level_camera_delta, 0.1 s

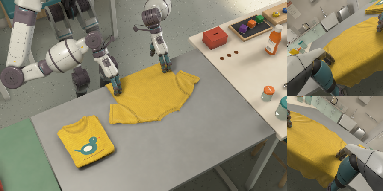R -174 1412 1208, 0 100 0, 51 0 -86, 119, tips 21 -12 152, 30 128 154, 5 127 154. L 73 1410 1359, 0 100 1, -51 -1 86, 119, tips 21 12 152, 30 -128 154, 6 -128 155. Base. Camera 1432, -1 78 62, 100 1 0

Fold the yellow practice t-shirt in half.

R500503501502500501499t500500500i500501500m501498501 L500503500501500501499t500500500i500500500m500501501 B500500500
